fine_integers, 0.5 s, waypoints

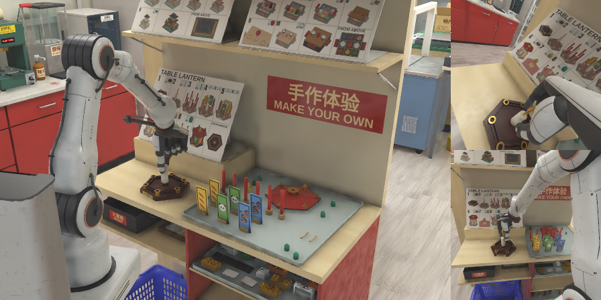R 659 -7 106, -1 5 -100, 100 8 -1, 23, tips 21 36 177, 22 98 178, 9 62 105, -14 57 94, -30 56 84. Base. Camera -814 -572 831, 90 21 -39, 22 -97 0
65914,-658,10574,-20998,-22732,-450,2271,2128,3572,17671,2165,9770,17835,874,6177,10522,-1391,5707,9373,-3004,5563,8425,0,0,0

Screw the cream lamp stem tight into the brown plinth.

66104,-534,10729,-14508,-27200,-475,2288,2141,3582,17672,2140,9709,17828,833,6227,10522,-1372,5677,9395,-2967,5566,8414,-51,-24,1
